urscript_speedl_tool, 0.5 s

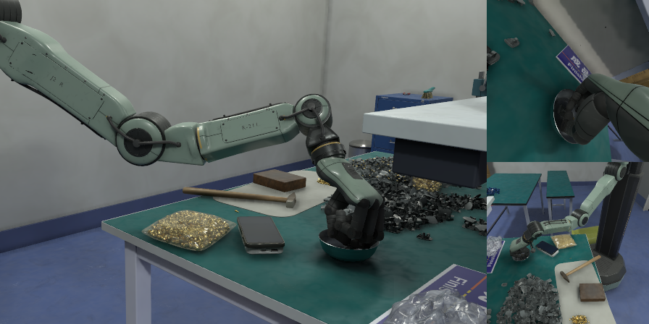R 206 355 877, -15 98 -14, 70 0 -72, 0, tips 22 47 128, 25 66 131, 8 52 89, -14 48 80. Camera 370, 1 22 98, 100 -4 0

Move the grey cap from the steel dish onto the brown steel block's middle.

speedl(in_tool([-0.008, 0.000, -0.038, 0.00, 0.00, 0.00]), a=5)
rq_move(255)
set_thumb([0.002, 0.003, 0.000])
set_index([0.000, -0.002, -0.002])
set_middle([0.000, 0.000, -0.012])
set_ring([0.000, 0.000, -0.011])
